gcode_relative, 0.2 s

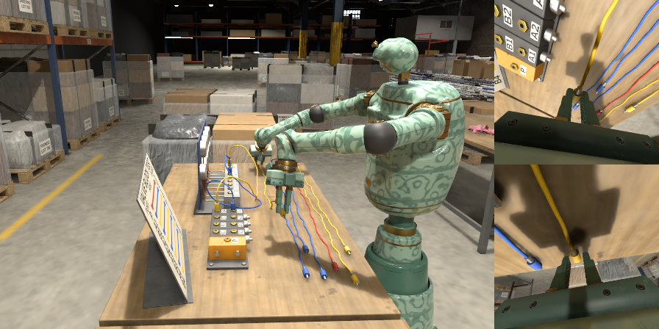R 546 -571 23, 6 -57 -82, 99 11 -1, 24. L 532 318 128, 9 31 -95, -96 -23 -17, 15. Base. Camera 688 1447 610, -4 -96 -28, -100 4 1

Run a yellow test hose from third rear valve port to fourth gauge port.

T1 G91 G1 X-0.5 Y-1.1 Z-6.5
T2 G91 G1 X0.0 Y0.0 Z0.0 A0.0 B0.0 C0.0 S0.2
